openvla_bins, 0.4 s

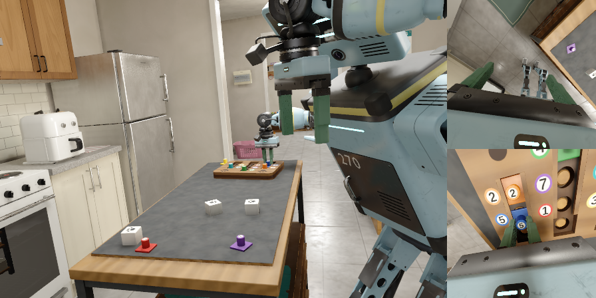R 221 62 1627, 10 98 18, -91 1 42, 21. L 137 -30 570, 10 98 18, -26 -15 95, 110. Base. Camera 1275, -10 -98 -18

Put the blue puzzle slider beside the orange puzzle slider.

124 130 120 128 128 128 34 128 128 128 128 128 128 255 128 128 128
